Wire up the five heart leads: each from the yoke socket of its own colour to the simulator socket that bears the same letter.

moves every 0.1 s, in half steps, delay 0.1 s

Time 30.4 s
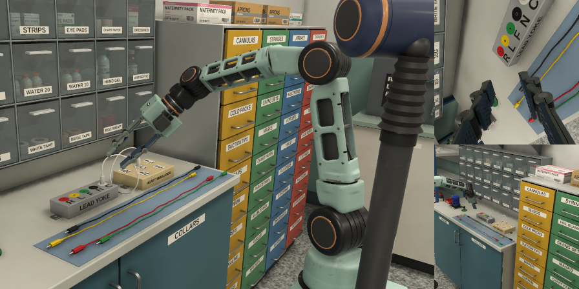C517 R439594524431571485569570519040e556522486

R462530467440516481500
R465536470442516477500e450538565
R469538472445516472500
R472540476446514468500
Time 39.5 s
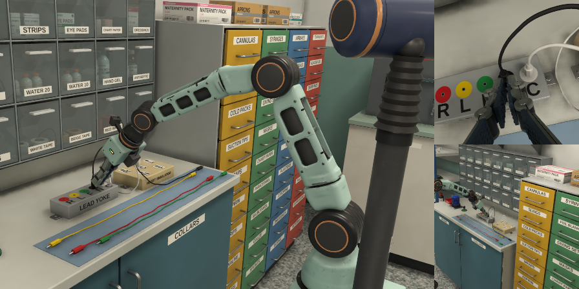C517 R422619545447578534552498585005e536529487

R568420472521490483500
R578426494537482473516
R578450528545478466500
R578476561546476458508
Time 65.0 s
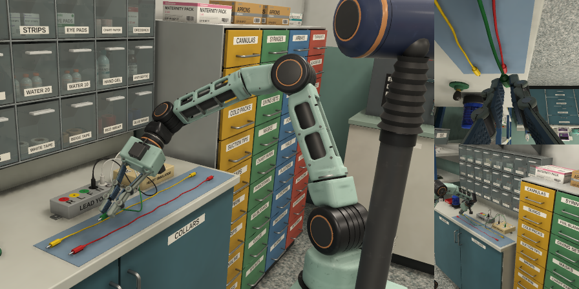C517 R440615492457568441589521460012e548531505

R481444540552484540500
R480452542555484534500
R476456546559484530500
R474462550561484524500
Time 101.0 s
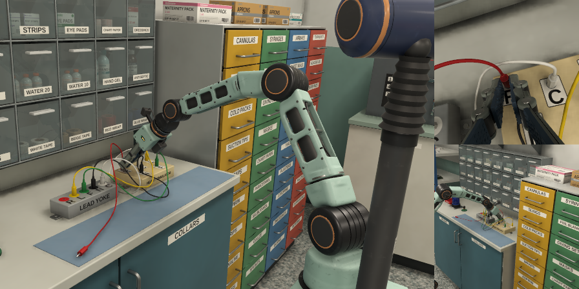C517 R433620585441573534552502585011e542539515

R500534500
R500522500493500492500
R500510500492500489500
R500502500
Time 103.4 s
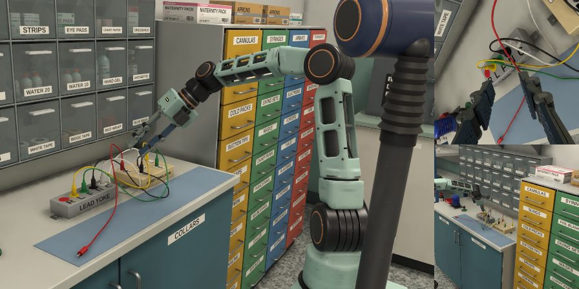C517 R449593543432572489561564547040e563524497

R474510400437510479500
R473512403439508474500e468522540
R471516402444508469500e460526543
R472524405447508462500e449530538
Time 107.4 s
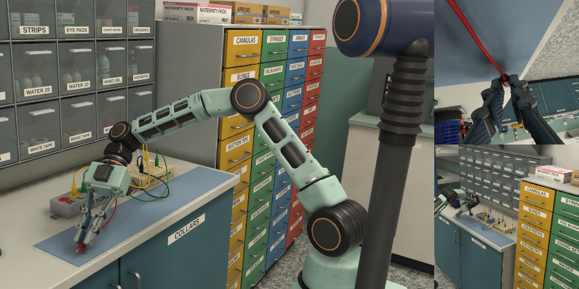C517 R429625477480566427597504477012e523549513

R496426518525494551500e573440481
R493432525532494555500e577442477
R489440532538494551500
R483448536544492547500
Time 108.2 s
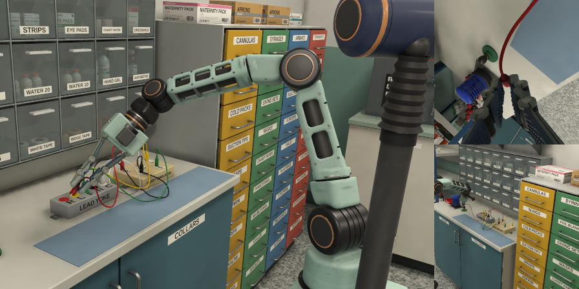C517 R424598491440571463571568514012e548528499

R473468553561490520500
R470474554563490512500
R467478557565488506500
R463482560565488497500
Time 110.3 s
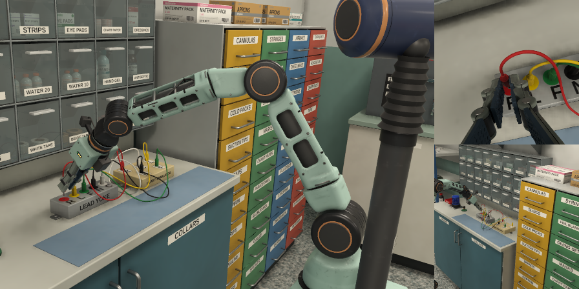C517 R406614523444576535552500585012e527534487

R500514500
R500512500
R500508500
hold
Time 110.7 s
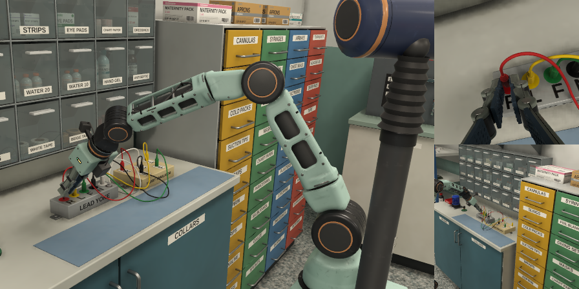C517 R406617523444575535552499585012e526534487

hold
hold
R500516500499500502500
R500528500501500503500
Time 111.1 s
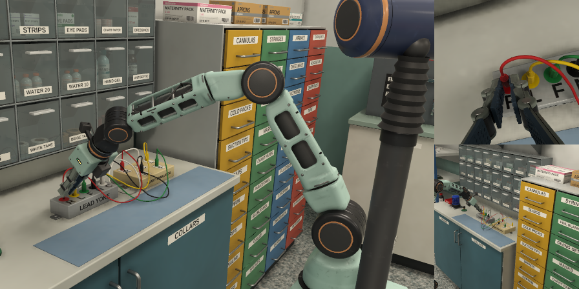C517 R406617523444575535552499585012e526534486

R500534500
R501538498500500500500
R501536498
hold
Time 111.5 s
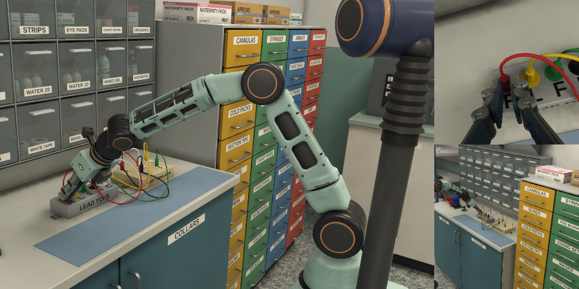C517 R406620523441572537552499585012e525534484

R500522500495500491500
R500510500494500489500
R500502500
R500496500496500494500
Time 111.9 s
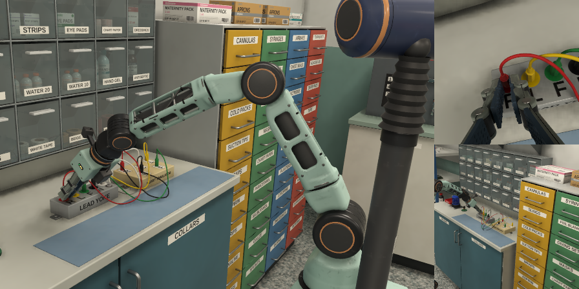C517 R406620523442573536552499585012e525534485

R500494500
hold
hold
R500498500502500501511
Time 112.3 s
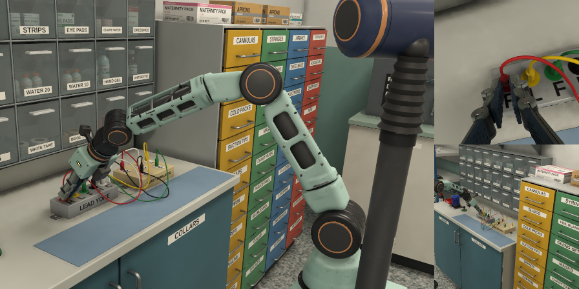C517 R406620523445576535552499585012e525535487

R504494497
R522470486
R544444472
R560418462
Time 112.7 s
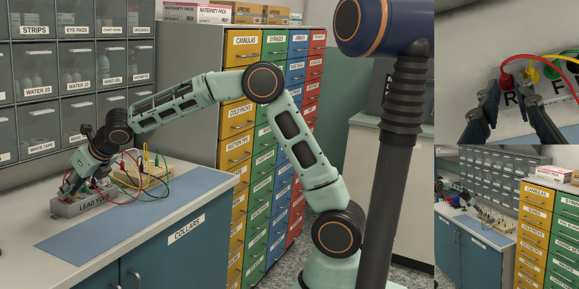C517 R408617522445575535552499585023e527533485

R566410458498500499517
R566410458
R563416461501500498526
R551430467
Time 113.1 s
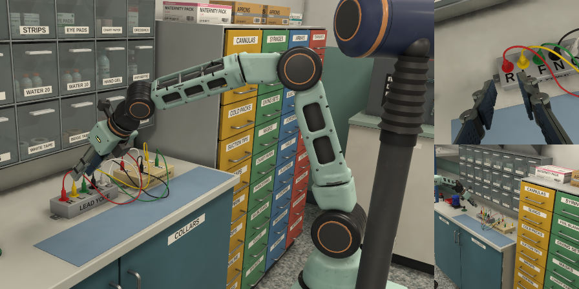C517 R421598513444575535552499585040e545524478

R542444471498500499512
R528462482
R519474489
R508488493
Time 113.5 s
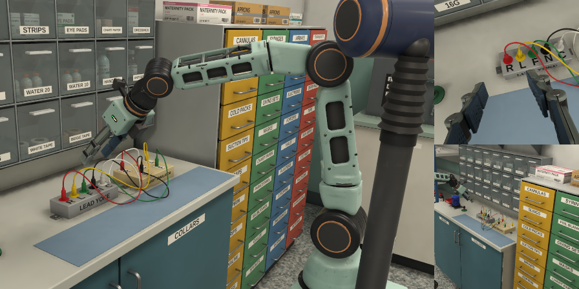C517 R430586507444575535552500585061e556520472

hold
R500500500
hold
hold
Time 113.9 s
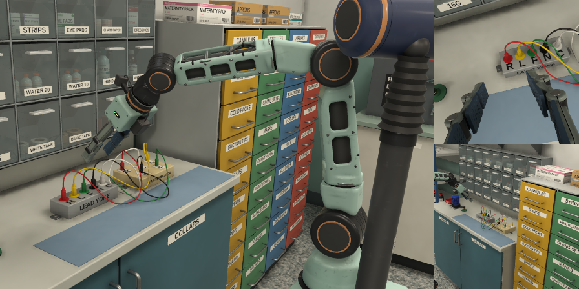C517 R432584506444576534552500585061e557520471

hold
hold
hold
hold
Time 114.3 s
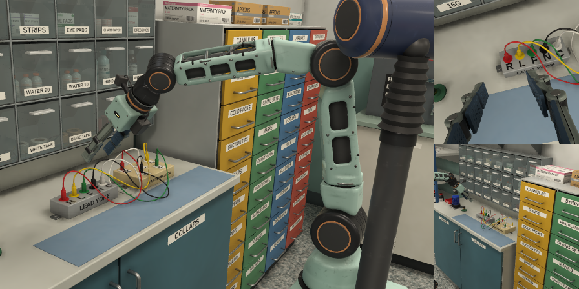C517 R432584506444576534552500585061e557520472

hold
hold
hold
hold
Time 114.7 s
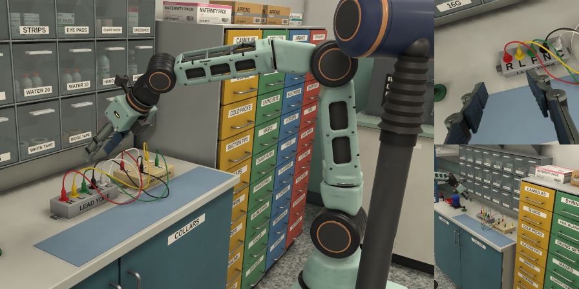C517 R432584506444576534552500585061e557520472

done
